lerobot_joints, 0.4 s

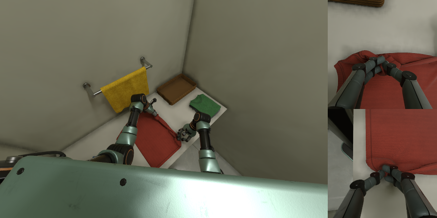R joints 2 -8 87 16 -104 -43, 373 -91 35, -25 40 -88, 70 70 12, 0, tips 0 -3 145, 12 8 149, -12 12 144. L joints 16 -7 77 12 -83 46, 544 114 60, 16 -31 -94, -71 -70 11, 0, tips 0 7 146, 12 -2 148, -12 -7 148. Torso joints 842. Base. Head 5 57. Camera 123 6 790, 54 5 -84, 9 -100 0
{"right_j1.pos": 2.5, "right_j2.pos": -8.5, "right_j3.pos": 86.9, "right_j4.pos": 15.7, "right_j5.pos": -103.5, "right_j6.pos": -43.2, "right_grip.pos": 0, "right_thumb_x.pos": 0.0, "right_thumb_y.pos": -2.7, "right_thumb_z.pos": 145.3, "right_index_x.pos": 11.5, "right_index_y.pos": 7.7, "right_index_z.pos": 148.9, "right_middle_x.pos": -11.5, "right_middle_y.pos": 11.8, "right_middle_z.pos": 143.8, "left_j1.pos": 16.0, "left_j2.pos": -6.8, "left_j3.pos": 76.8, "left_j4.pos": 11.6, "left_j5.pos": -82.7, "left_j6.pos": 46.3, "left_grip.pos": 0, "left_thumb_x.pos": 0.0, "left_thumb_y.pos": 6.8, "left_thumb_z.pos": 146.2, "left_index_x.pos": 11.5, "left_index_y.pos": -2.4, "left_index_z.pos": 147.7, "left_middle_x.pos": -11.5, "left_middle_y.pos": -6.8, "left_middle_z.pos": 147.6, "t1.pos": 841.9, "forward.pos": 0.0, "left.pos": 0.0, "turn_left.pos": 0.0, "pan.pos": 5.0, "tilt.pos": 57.0}

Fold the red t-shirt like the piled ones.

{"right_j1.pos": 1.8, "right_j2.pos": -8.8, "right_j3.pos": 86.0, "right_j4.pos": 16.5, "right_j5.pos": -102.8, "right_j6.pos": -43.5, "right_grip.pos": 0, "right_thumb_x.pos": 0.0, "right_thumb_y.pos": 10.5, "right_thumb_z.pos": 137.9, "right_index_x.pos": 11.5, "right_index_y.pos": -10.7, "right_index_z.pos": 140.6, "right_middle_x.pos": -11.5, "right_middle_y.pos": 9.8, "right_middle_z.pos": 143.2, "left_j1.pos": 13.5, "left_j2.pos": -6.7, "left_j3.pos": 78.4, "left_j4.pos": 6.2, "left_j5.pos": -83.7, "left_j6.pos": 55.4, "left_grip.pos": 0, "left_thumb_x.pos": 0.0, "left_thumb_y.pos": -9.4, "left_thumb_z.pos": 138.2, "left_index_x.pos": 11.5, "left_index_y.pos": 10.8, "left_index_z.pos": 141.5, "left_middle_x.pos": -11.5, "left_middle_y.pos": 7.5, "left_middle_z.pos": 141.4, "t1.pos": 841.9, "forward.pos": -0.2, "left.pos": -0.1, "turn_left.pos": 0.0, "pan.pos": 5.0, "tilt.pos": 57.0}
